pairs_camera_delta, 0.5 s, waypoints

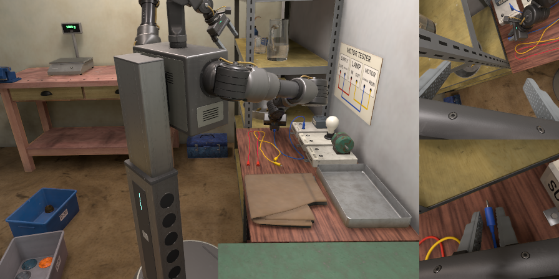R 342 -60 1678, 16 42 89, 98 5 -20, 22. L 95 -455 1480, 59 60 53, -43 80 -43, 110. Base. Camera 672, -3 -91 -41

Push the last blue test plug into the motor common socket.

R: position x=+0 y=+5 z=+3 rotation rx=+0.1 ry=+0.0 rz=-0.1 grip=-22 | L: position x=+0 y=+0 z=+0 | base forward=+0 left=+0 turn_left=+0.0
